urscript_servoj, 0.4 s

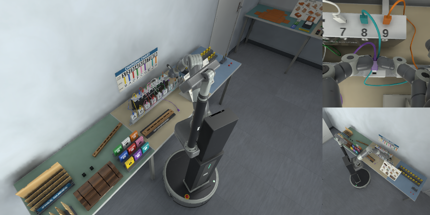R joints 14 39 -2 97 44 30 3, 753 -103 170, 50 19 -84, 35 -94 0, 5, tips 0 -17 158, 30 95 176, 0 11 161, -30 97 176. Torso joints 797. Base. Camera -527 623 1442, 58 -29 -76, -45 -89 0
servoj([0.2445, 0.6782, -0.0371, 1.6977, 0.7726, 0.5156, 0.0453])
rq_move(246)
set_thumb([0.000, -0.017, 0.158])
set_index([0.030, 0.095, 0.176])
set_middle([0.000, 0.011, 0.161])
set_ring([-0.030, 0.097, 0.176])
set_torso([0.797])
set_base([0.000, 0.000, 0.0000])

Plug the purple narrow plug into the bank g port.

servoj([0.2653, 0.6905, -0.0170, 1.6968, 0.7937, 0.5044, 0.0197])
rq_move(255)
set_thumb([0.000, -0.008, 0.153])
set_middle([0.000, -0.004, 0.151])
set_ring([-0.030, 0.095, 0.177])
